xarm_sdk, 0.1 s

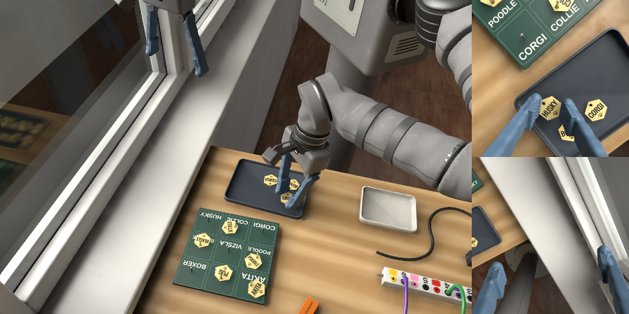R 491 0 1087, 0 0 -100, 54 -84 0, 124. L 348 279 877, 16 1 -99, 5 -100 0, 26. Camera 642 687 1532, -26 -62 -74, -92 39 0
right.set_servo_cartesian([491.3, -0.1, 1087.5, -180.0, 0.0, 32.5])
right.set_gripper_position(850)
left.set_servo_cartesian([348.2, 278.8, 876.6, 179.9, -9.2, 2.9])
left.set_gripper_position(178)

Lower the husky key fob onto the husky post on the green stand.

left.set_servo_cartesian([368.6, 275.7, 901.6, 179.9, -9.1, 2.9])
left.set_gripper_position(155)
